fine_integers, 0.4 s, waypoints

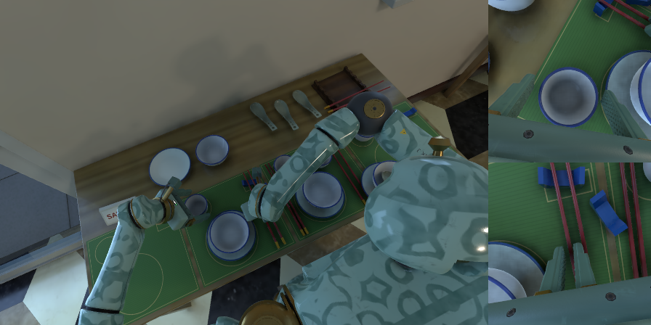R 422 140 30, 26 1 -97, 2 -100 0, 13. L 504 314 52, 16 -54 -83, -96 -27 -1, 90. Base. Camera 212 209 784, 44 -10 -89, -40 -91 -9
42185,13974,2985,-31094,-234,-4106,1252,50419,31446,5238,21595,-16428,6650,8959,0,0,0

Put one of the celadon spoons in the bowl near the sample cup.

46414,11290,6979,-30983,-443,-4547,1252,50472,27786,8647,23608,-14302,7013,8959,1,12,3
